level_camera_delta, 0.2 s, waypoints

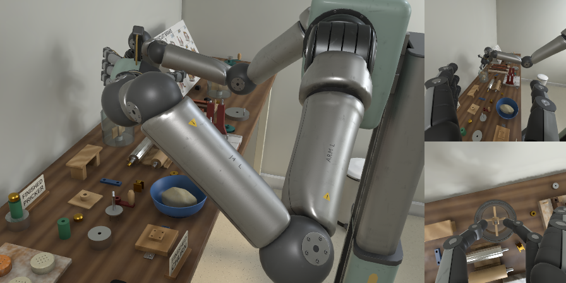R -304 601 1459, -40 89 22, 40 -5 91, 27, tips 0 -23 145, 23 100 131, 0 22 147, -23 102 129. L -119 288 833, -4 13 99, 99 11 3, 126, tips 0 76 145, 23 -74 147, 0 -74 147, -23 -74 147. Base. Camera 792, 3 47 88, 100 -6 0

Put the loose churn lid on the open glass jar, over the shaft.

R500451499500500500501t500500500i500502498m500500500r500501500 L500500500500500500500 B500500500
